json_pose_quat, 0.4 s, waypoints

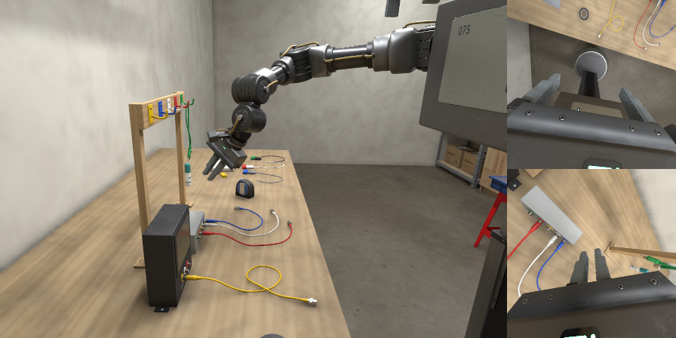R 660 -308 180, 56 -18 -81, 66 -49 57, 13. L 310 66 578, 0 0 -100, 0 -100 0, 110. Base. Camera 559 595 479, -3 -95 -30, -100 3 1
{"right": {"position": [0.660, -0.308, 0.180], "rotation": [0.223, 0.838, 0.451, 0.211], "gripper": 0.013}, "left": {"position": [0.310, 0.066, 0.578], "rotation": [0.000, -1.000, 0.000, 0.000], "gripper": 0.110}, "base": [0.000, 0.000, 0.000]}

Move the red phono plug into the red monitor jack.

{"right": {"position": [0.644, -0.253, 0.142], "rotation": [0.135, 0.935, 0.261, 0.198]}, "left": {"rotation": [0.000, -1.000, 0.000, -0.001]}}
